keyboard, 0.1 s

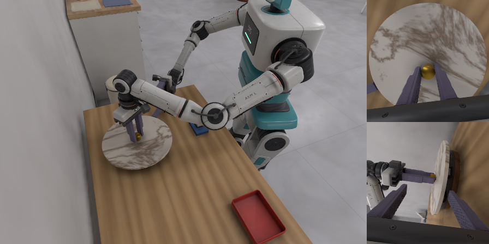R -128 659 757, -32 1 -95, 0 100 1, 96. L -183 672 598, 0 100 0, -54 0 -84, 31. Base. Camera 746, 0 71 71, 100 0 0

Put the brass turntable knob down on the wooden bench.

L> z10
